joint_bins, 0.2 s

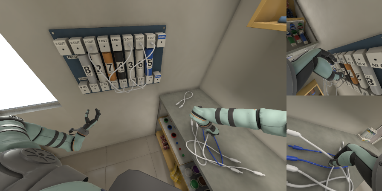R joints 86 38 -110 86 -138 105 -34, 485 -237 943, 23 -6 -97, -24 -97 0, 0, tips 13 36 105, 14 43 105, 5 38 53. L joints 19 79 -89 94 -56 -109 45, 348 481 1018, 61 16 78, -76 41 51, 37, tips 13 -15 105, 18 -64 105, 3 -64 106. Torso joints 363. Base. Head 20 40. Camera 87 31 1502, 70 26 -66, 34 -94 -1

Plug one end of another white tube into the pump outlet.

131 126 122 138 116 114 118 0 128 128 128 128 128 128 128 128 128 128 128 128 128 128 128 128 117 128 128 128 128 128 128 128 128 128 128 128 128 128 128 128
